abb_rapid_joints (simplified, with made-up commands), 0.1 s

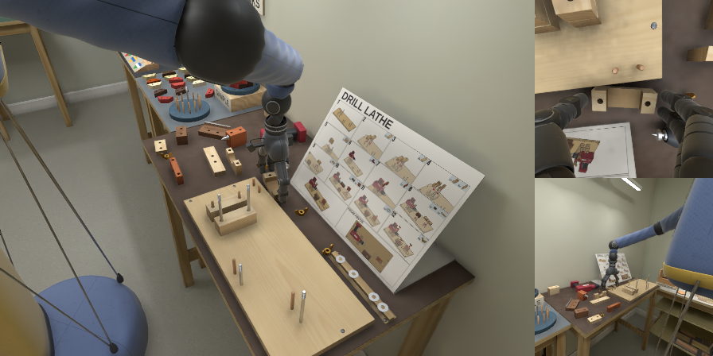R joints 76 49 -106 93 -64 -10 57, 726 -372 37, -1 0 -100, 24 97 0, 119, tips 0 -72 177, 15 70 178, -15 70 178. Torso joints 937. Base. Camera 244 -1098 749, 41 66 -63, 85 -53 0
MoveAbsJ [76.1,49.3,-105.8,93.0,-64.2,-10.4,56.6], v10, fine, tool0;
g_MoveTo 119.2;
Set_thumb [0.0,-71.8,176.6];
Set_index [15.2,69.9,178.0];
Set_middle [-15.2,69.9,178.0];
Set_torso [936.6];
Set_base [0.0,0.0,0.0];

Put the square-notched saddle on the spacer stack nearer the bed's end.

MoveAbsJ [75.2,49.0,-105.8,92.3,-63.3,-10.9,56.0], v80, fine, tool0;
g_MoveTo 119.5;
Set_thumb [0.0,-72.1,176.6];
Set_index [15.2,70.0,177.9];
Set_middle [-15.2,70.0,177.9];
